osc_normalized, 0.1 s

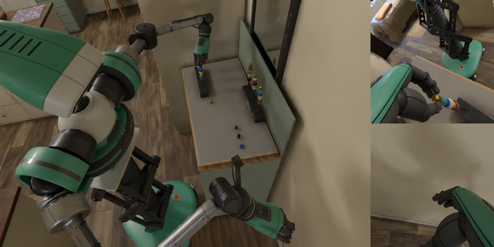R 579 -173 1158, 0 0 -100, 100 0 0, 96, tips 15 -12 123, 21 106 124, 4 106 125, -13 107 122, -28 104 102. L 232 636 1047, 0 0 -100, 16 99 0, 12, tips 15 -33 125, 24 -60 125, 7 -60 126, -10 -43 56, -22 -42 51. Base. Camera 505 -377 1865, -25 57 -78, 96 22 -14

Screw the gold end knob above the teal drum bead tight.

[0.000, 0.000, 0.000, 0.000, 0.000, 0.000, -1.00, 0.000, 0.000, 0.000, 0.000, 0.000, 0.000, 0.000, 0.000, 0.000, 0.000, 0.000, 0.000, 0.000, 0.000, 0.000, 0.003, -0.002, -0.002, 0.003, 0.002, 0.281, 0.67, -0.001, 0.017, 0.003, 0.000, 0.000, 0.000, 0.000, -0.008, 0.001, 0.000, 0.000, 0.000, 0.000, 0.000, 0.000, 0.000, 0.000, 0.000]
